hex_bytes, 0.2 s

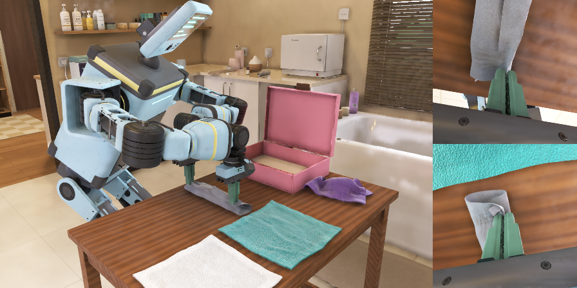R 41 521 1029, -1 100 -1, -72 -1 -69, 2. L -108 522 1185, -1 100 0, -72 -1 -69, 2. Base. Camera 1287, -1 31 95, 100 3 0

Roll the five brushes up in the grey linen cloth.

80281E82A800800800FFF80781E823800800800FFF800800800
